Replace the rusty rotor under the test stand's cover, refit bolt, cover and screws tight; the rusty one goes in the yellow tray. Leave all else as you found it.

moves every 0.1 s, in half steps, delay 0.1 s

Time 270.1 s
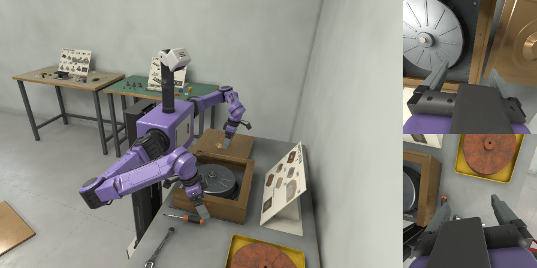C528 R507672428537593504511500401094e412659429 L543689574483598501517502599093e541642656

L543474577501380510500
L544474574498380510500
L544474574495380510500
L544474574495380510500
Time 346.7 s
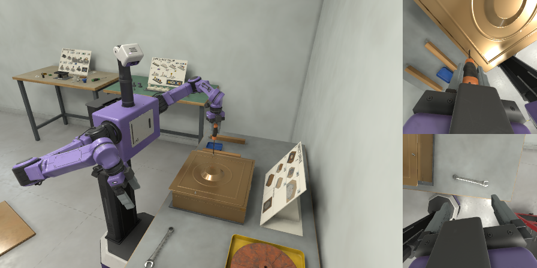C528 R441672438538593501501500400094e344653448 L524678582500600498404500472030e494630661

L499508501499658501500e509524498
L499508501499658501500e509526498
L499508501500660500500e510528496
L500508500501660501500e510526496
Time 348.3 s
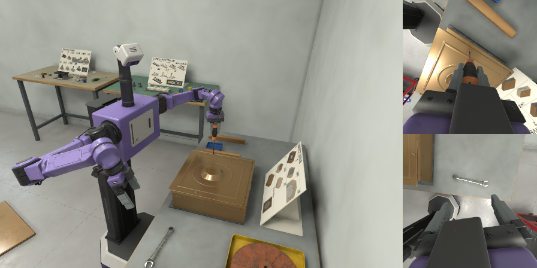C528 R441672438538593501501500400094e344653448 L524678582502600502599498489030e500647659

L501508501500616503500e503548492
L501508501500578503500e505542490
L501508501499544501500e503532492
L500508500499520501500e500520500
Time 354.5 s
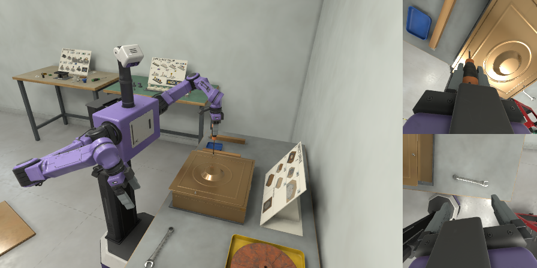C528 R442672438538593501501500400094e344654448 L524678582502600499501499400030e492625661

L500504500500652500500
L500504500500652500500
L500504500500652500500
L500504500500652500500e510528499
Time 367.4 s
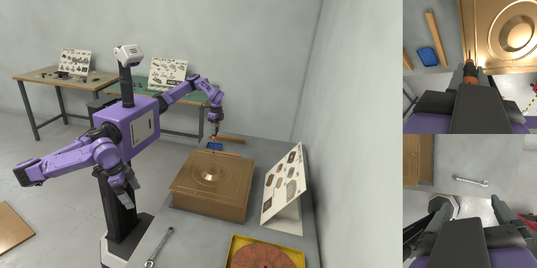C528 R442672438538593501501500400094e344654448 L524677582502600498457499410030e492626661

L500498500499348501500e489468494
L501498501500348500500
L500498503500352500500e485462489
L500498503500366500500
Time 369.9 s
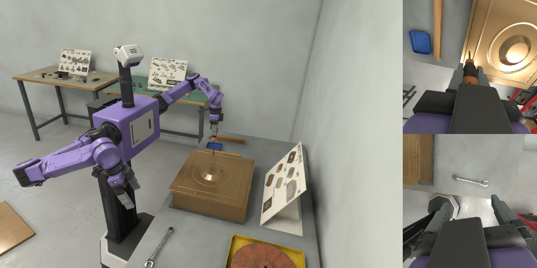C528 R442672438538593501501500400094e344654448 L524679582502600498468499405030e492625661

L500504500500652500500
L500504500500652500500
L500504500500652500500e510526499
L500504500500652500500
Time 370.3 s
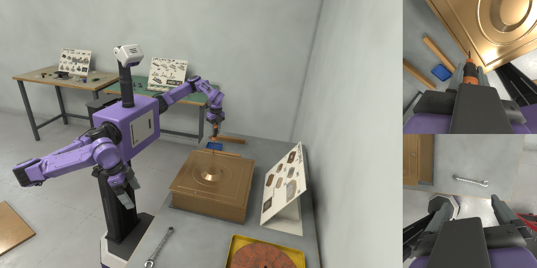C528 R442672438538593501501500400094e344654448 L524679582500600498409499458030e493629662

L499504501500652500500
L499504501500654500500e511528498
L499504501500654500500
L499504501500654500500
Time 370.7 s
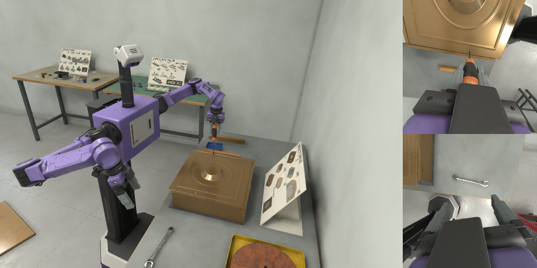C528 R442672438538593501501500400094e344654448 L524679582499600498408499538030e495633661

L499504501500652500500
L500504500501652499500e509524498
L501504501501652499500
L501504501501652499500
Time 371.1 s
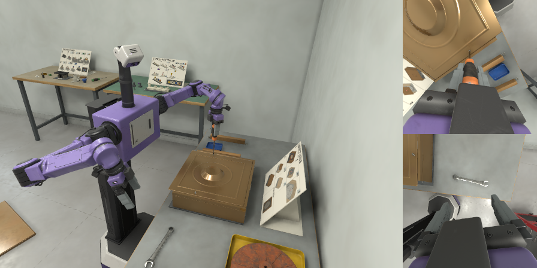C528 R442672438538593501501500400094e344654448 L524679582498600500475499597030e497637660

L501504501500652500500
L501504501500652500500e509528495
L501504501500654500500
L501504501501654499500
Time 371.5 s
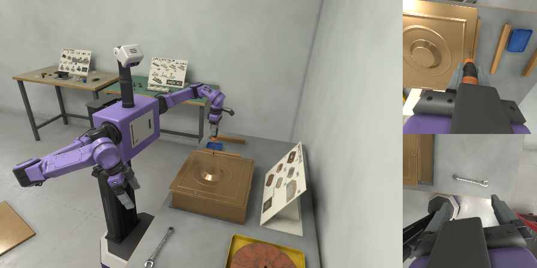C528 R442672438538593501501500400094e344654448 L524679582499600501545499589030e498639660

L501504501501654499500
L501504501501652499500e506530497
L501504501500652500500
L503504500500650500500
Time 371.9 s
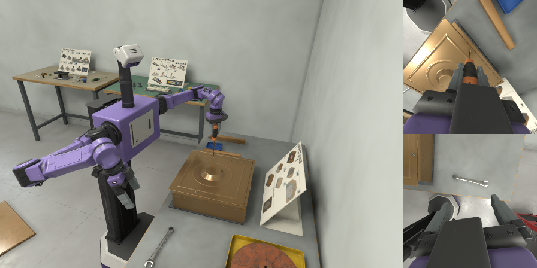C528 R441672438538593501501500400094e344654448 L524679583501600502598499518030e499645659

L503504500500634500500
L500504500501612499500
L500496500501576499500e503514497
L500490500500538500500
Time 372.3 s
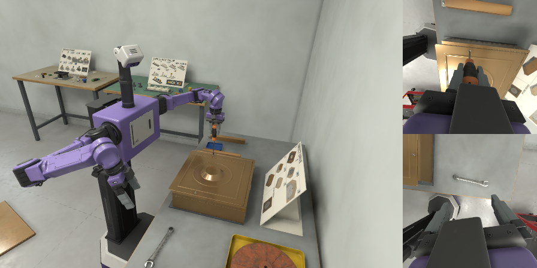C528 R442672438538593501501500400094e344654448 L524679582502600501589498455030e499648659

L500486500500490500500
L500488500500446500500
L499492501500402500500
L499496501499372501500e497476500
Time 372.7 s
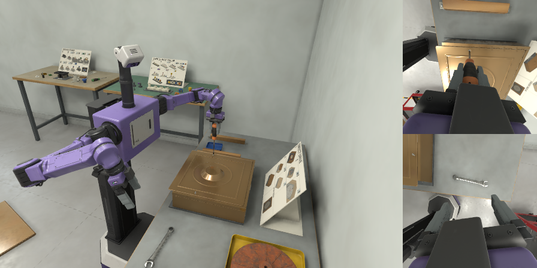C528 R442672438538593501501500400094e344654448 L524678583502600501594499465030e499647659

L500496500499354501500
L500498500499344501500
L500498500500342500500
L497498500500340500500e494476503
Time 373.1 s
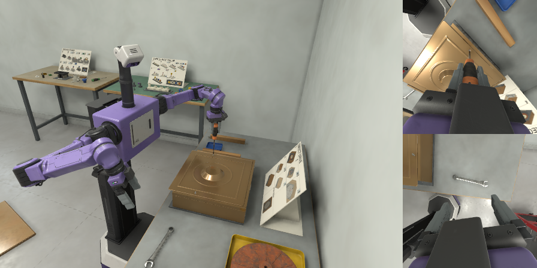C528 R442672438538593501501500400094e344654448 L524677583500600502591499541030e499643659

L499498499500340500500
L500498500499340501500
L500498500499340501500
L500498500499340501500e490478507
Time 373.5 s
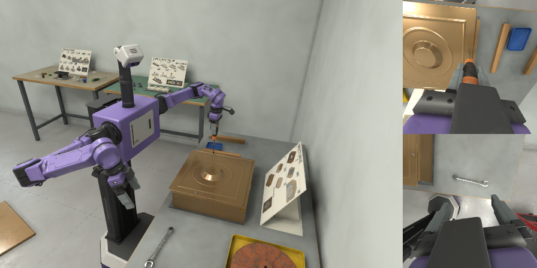C528 R442672438538593501501500400094e344654448 L524677582498600501528499596030e498639660

L500498500500340500500
L500498500500342500500
L500498500500358500500
L499498499499382501500e493486504
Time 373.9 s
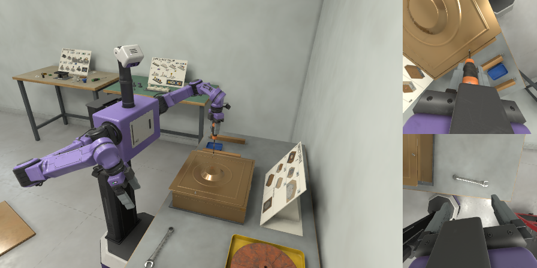C528 R442672438538593501501500400094e344654448 L524677582498600499445500583030e496635661

L499498499499422501500
hold
L500500500500482500500
hold
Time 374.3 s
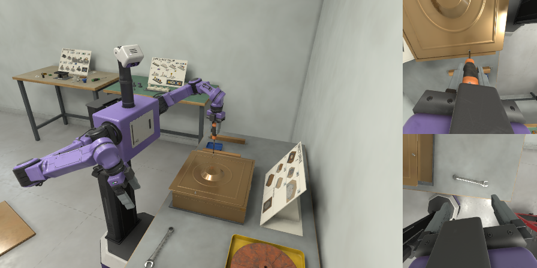C528 R442672438538593501501500400094e344654448 L524677582498600498415500553030e495633661

hold
hold
L500504500
L501510501501500501500
L501514501
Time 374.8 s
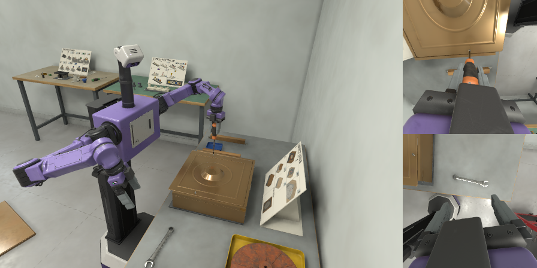C528 R442672438538593501501500400094e344654448 L524677582499600498414500552030e495633661

L500516500501504501500
L500512500500524500500
L500506500500550500500
L499504501500580500500
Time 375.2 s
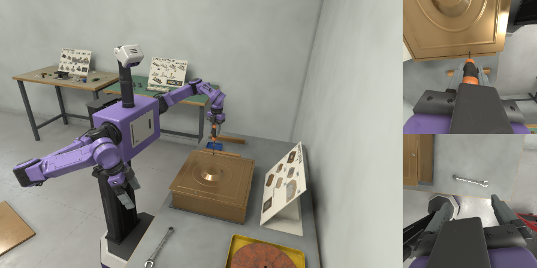C528 R442672438538593501501500400094e344654448 L524679582498600499416499554030e495634661

L500504503500600500500
L501504501500602500500e507518496
L501504501501592501500
L500504500500564500500
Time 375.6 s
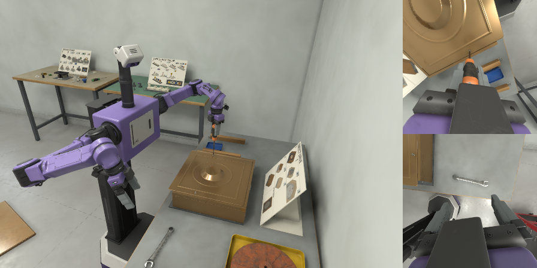C528 R442672438538593501501500400094e344654448 L524679582498600499448499586030e496635661

L499504501500538500500
hold
hold
L500504500
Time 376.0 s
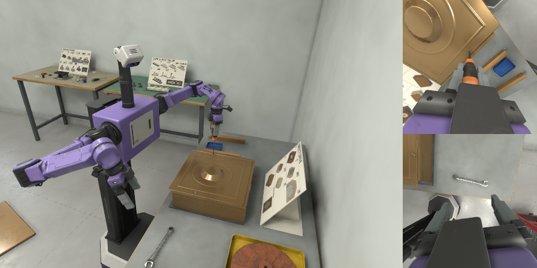C528 R442672438538593501501500400094e344654448 L524679582498600500472499596030e496636661

hold
L500502500
L500494500
L500484500
L500470500
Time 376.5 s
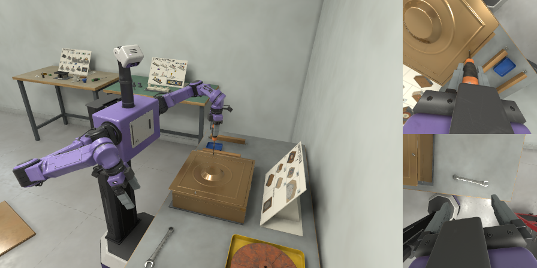C528 R442672438538593501501500400094e344654448 L524679582498600500473499596030e496636660

L499456499501502499500
L495450491501492499500
L488448478502478496500
L478470455501452499500e514470465
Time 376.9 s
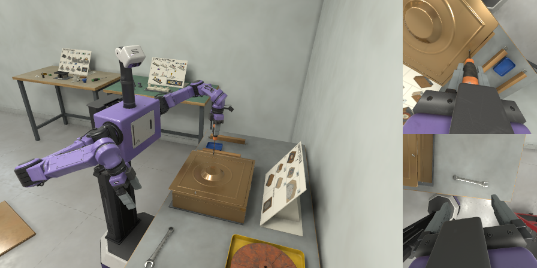C528 R443672438537593501501500400094e345654448 L525676582497600500473499596030e497635660

L479486433500428500500e518464451
L480490410499404501500e521456434
L475488396499386501500e518442419
L465488385500374500500e512434410
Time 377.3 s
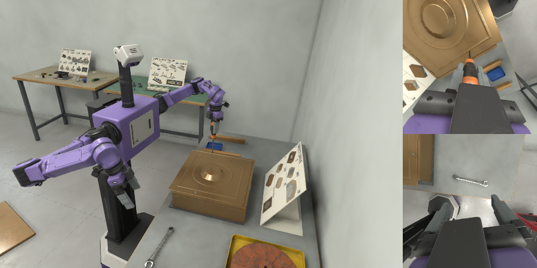C528 R442672438538593501501500400094e344654448 L521671573498600500443499582030e499629653

L461490381500368500500e506430403
L461496378500366500500e497430397
L467500378497366500500e489432391
L467500378497366500500e481434387
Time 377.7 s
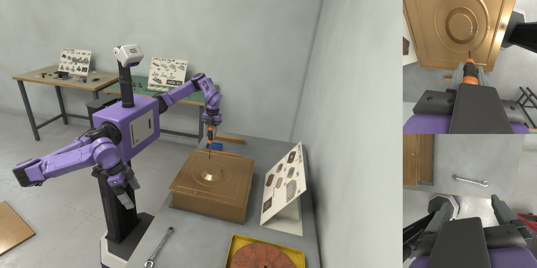C528 R441672438538593500501500400094e344654448 L515670553498600499402498518030e500615633

L466500380499366499500e471436383
L464498378499366499500e461440378
L464500378499366499500e450446375
L466502380497366500500e443454373
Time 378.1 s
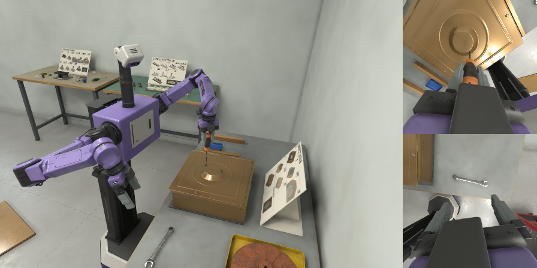C528 R442672438537593500501500400094e344654448 L511670536500600499410499456030e497608619

L466502380497366500500e436466371
L467506381497364500500e431478371
L465510382499364499500e428492371
L468514391499366499500e427504379
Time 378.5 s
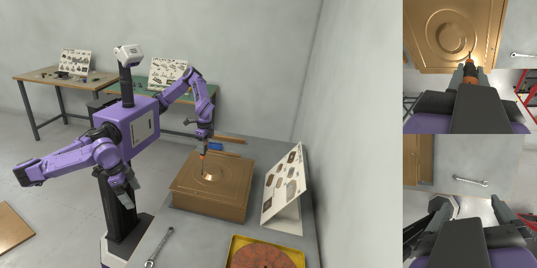C528 R442672438537593500501500400094e344654448 L506670517501600499463500407030e488601599

L472516404499368499500e433514391
L478514425499378499500e441516415
L485510446497392500500e453514437
L492504467497414500500e473512462
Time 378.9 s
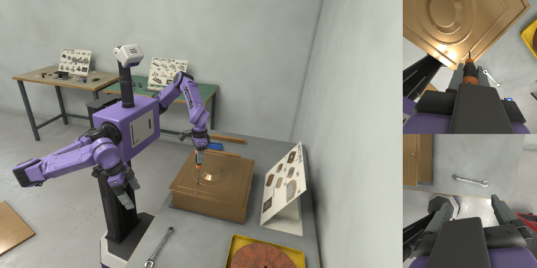C528 R442672438538593501501500400094e344654448 L502673501502600501533500406030e478603581

L495502483497438500500e491510481
L498500491500462500500e502508493
L497500497500482500500
hold
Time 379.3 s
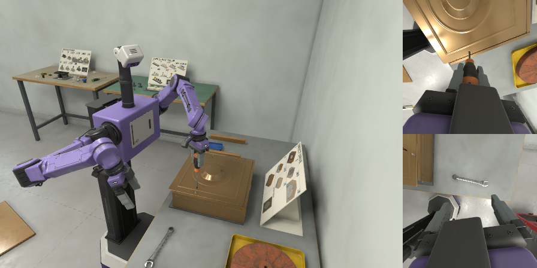C528 R442672438538593501501500400094e344654448 L501673497502600501567499426030e475605576

hold
hold
hold
L499502499500522500500
L497504497500546500500
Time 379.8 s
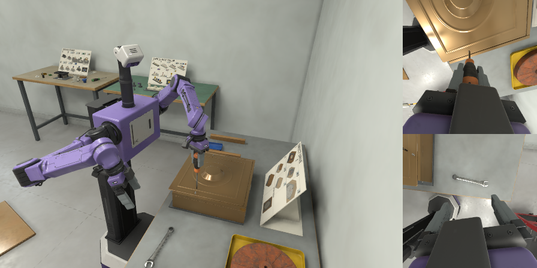C528 R442672438538593501501500400094e344654448 L500673497502600501569499428030e475605576

L495506494500576500500
L493508493500594500500
L493508493500596500500e528520507
L495506494500584500500e528520507
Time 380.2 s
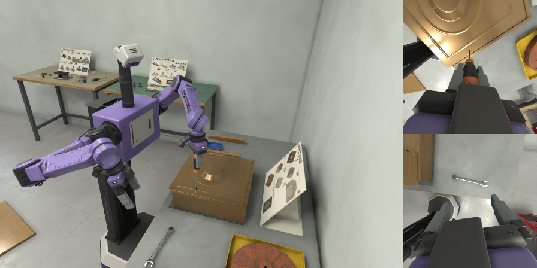C528 R442672438538593501501500400094e344654448 L500674496502600500542499409030e477606576

L496506496500556500500
L496508498
L497510500500512500500
L499510501
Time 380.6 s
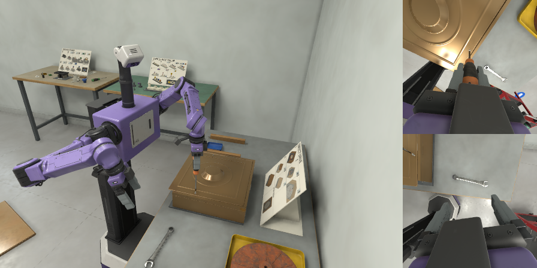C528 R442672438538593501501500400094e344654448 L499676495502600500507499400030e481609577

L500512500
L501514501500506500500
L500512500500530500500
L500506500500560500500
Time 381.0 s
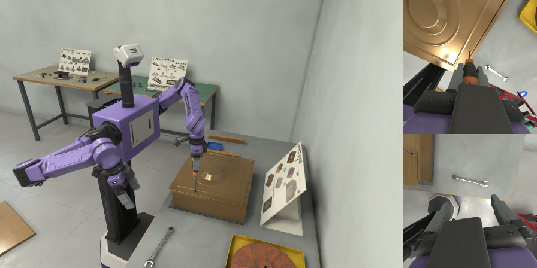C528 R442672438538593501501500400094e344654448 L499677495502600499505499400030e481609577

L500504500500598500500e531522510
L500504500500626500500
L500504500500646500500e545540513
L500504500500654500500
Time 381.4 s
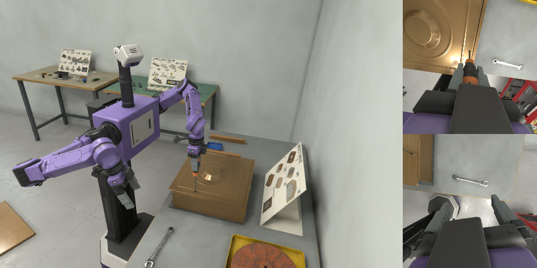C528 R441672438538593501501500400094e344654448 L499678495502600498454499411030e486613579

L501504501500658500500e543550509
L501504501500658500500
L501504501500658500500e537554502
L501504501500660500500
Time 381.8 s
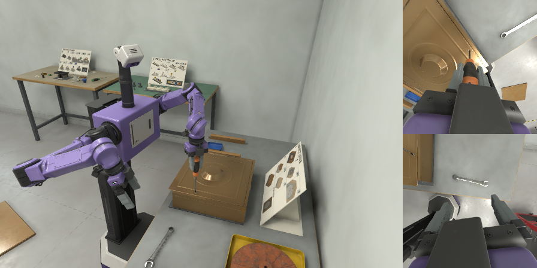C528 R442672438538593501501500400094e344654448 L498678495500600497403499476030e492620580

L501504501500660500500
L501504501500660500500e521554494
L501504501501660499500
L501504501501660499500e515556489
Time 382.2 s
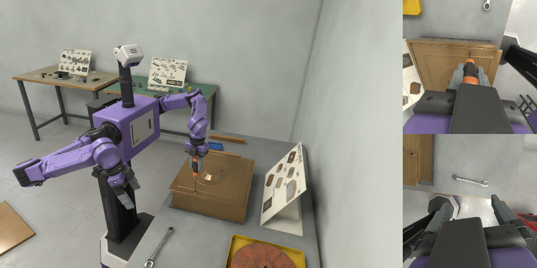C528 R442672438538593501501500400094e344654448 L498678495498600498413499549030e495626580

L501504501501660499500
L501504501500658500500e509554489
L503504503500658500500
L503504503500660500500e505554487
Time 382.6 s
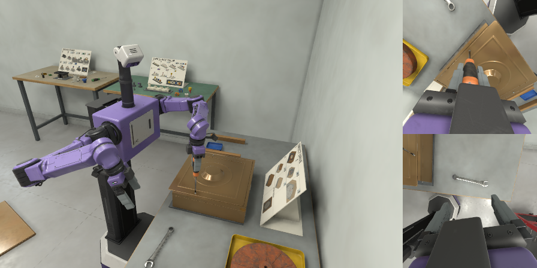C528 R442672438538593501501500400094e344654448 L498678495498600500481499598030e497633578

L503506503500660500500
L503506503501660499500e500554489
L503506503501660499500
L503506500501660499500
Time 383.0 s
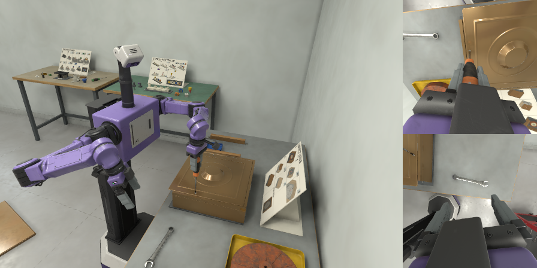C528 R442672438538593501501500400094e344654448 L498678495499600502562500578030e498641576

L503506500501660499500e496530490
L504506502501660499500
L504506502500660500500
L503506500501656499500
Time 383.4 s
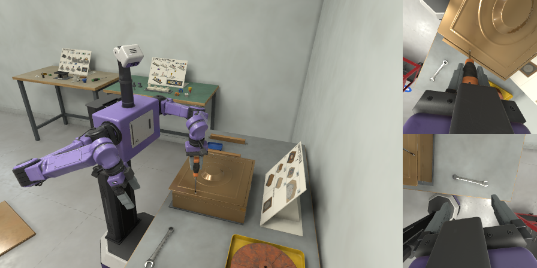C528 R441672438538593501501500400094e344654448 L498678495501600502600499504030e497646575

L503506500501640499500
L503506500501616499500
L503506500500578500500
L501506501500544500500
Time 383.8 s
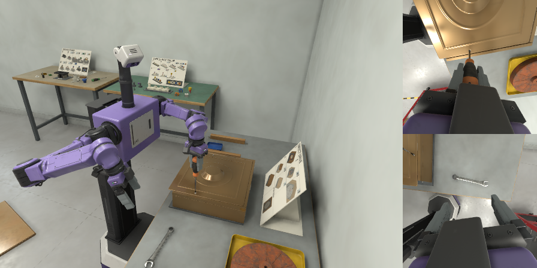C528 R441672438538593501501500400094e344654448 L499678495502600501574499433030e496652574

hold
hold
hold
hold
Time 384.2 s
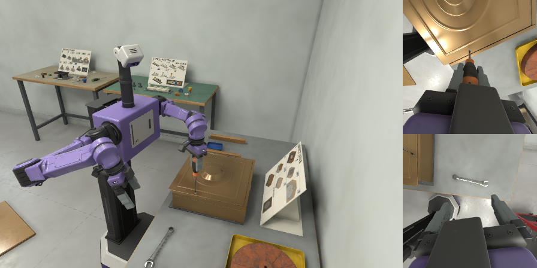C528 R442672438538593501501500400094e344654448 L499678495502600500560499420030e496653574

L503496500
L503490500501496499500
L501486501501472499500e499484499
L500486500501442499500
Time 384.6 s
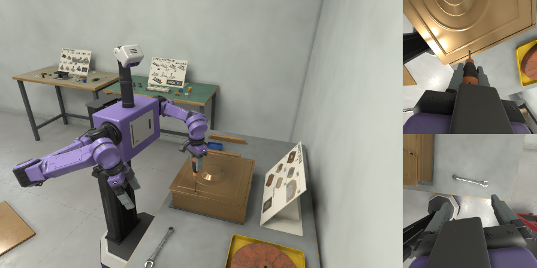C528 R442672438538593501501500400094e344654448 L499678495502600500561499421030e496653573

L499492501500406500500
L499496501500378500500e505460512
L499498501499360501500
L500498500499354501500
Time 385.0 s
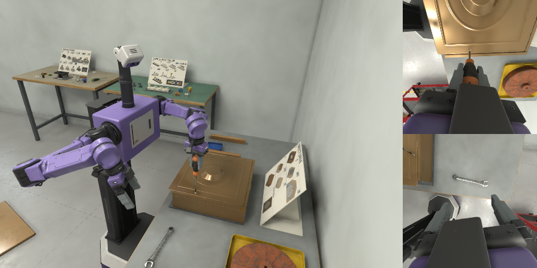C528 R442672438538593501501500400094e344654448 L499676495502600502592499460030e496648574

L500498500500350500500e501450513
L500498500500348500500
L499498501500348500500e498454510
L501498501500348500500
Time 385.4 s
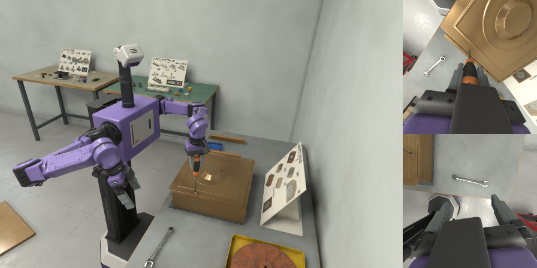C528 R442672438538593501501500400094e344654448 L499676495500600503592499539030e497640576

L500498500500348500500e495458513
L500498500500348500500
L500498500500348500500
L500498500500348500500e490454509
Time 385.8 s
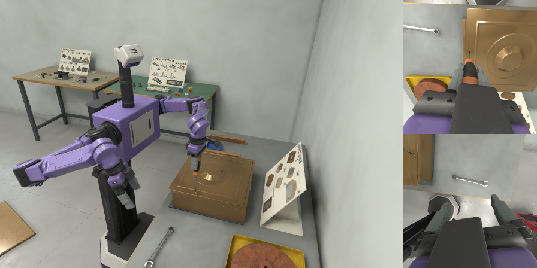C528 R442672438538593501501500400094e344654448 L498676495498600502524499597030e496631578

L500498500500348500500
L500498500500350500500e487458509
L500498500500350500500
L500498500499348501500e481456506
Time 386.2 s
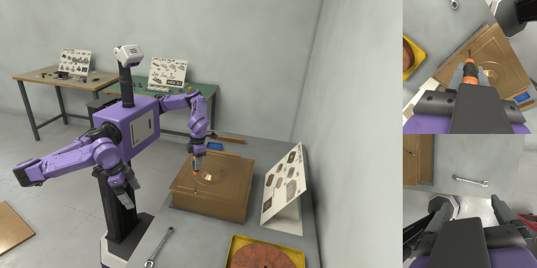C528 R442672438538593501501500400094e344654448 L498676495498600500454499589030e494625579

L500498500500348500500
L500498500500348500500e474456505
L500496500500348500500
L503498500500348500500
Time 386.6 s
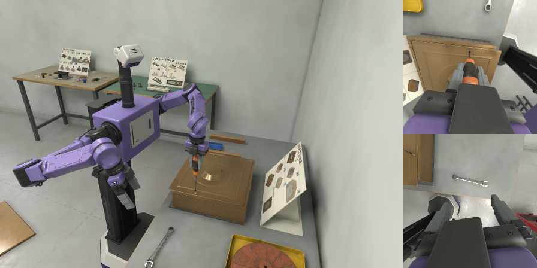C528 R442672438538593501501500400094e344654448 L498676495499600498403499526030e491618579

L503498500500348500500e463460496
L501498501500348500500
L501498501499348501500
L501498501499348501500e458468490
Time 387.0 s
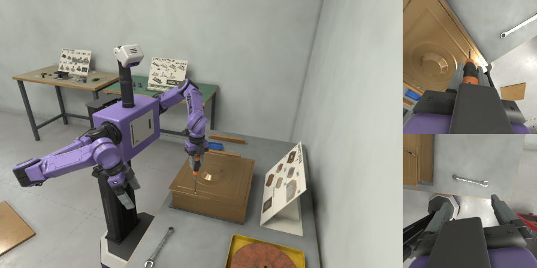C528 R442672438538593501501500400094e344654448 L499676495501600498422499438030e483610578

L501498501500348500500
L501498501500350500500
L501498501500348500500e465484486
L500498500500352500500e481492491
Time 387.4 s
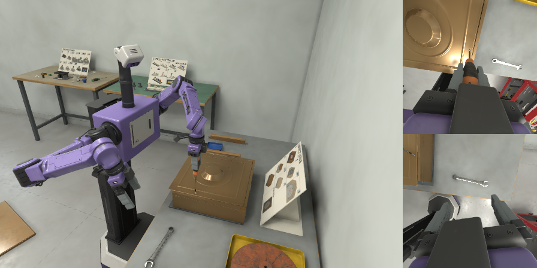C528 R442672438538593501501500400094e344654448 L499676495502600499482499402030e478607576

L500498500500366500500e495500494
L501500501500390500500e503504497
L501500501500426500500
hold
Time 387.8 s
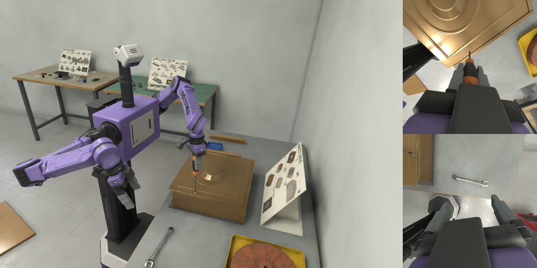C528 R442672438538593501501500400094e344654448 L499676495502600501550499413030e476606575

hold
hold
hold
hold
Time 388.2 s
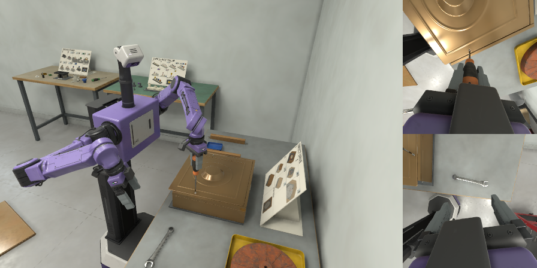C528 R442672438538593501501500400094e344654448 L499676495502600501560499420030e476606575

L499504501499498499500
L499510501
L499514501
L499514501500504500500
L500512500500528500500e515510502
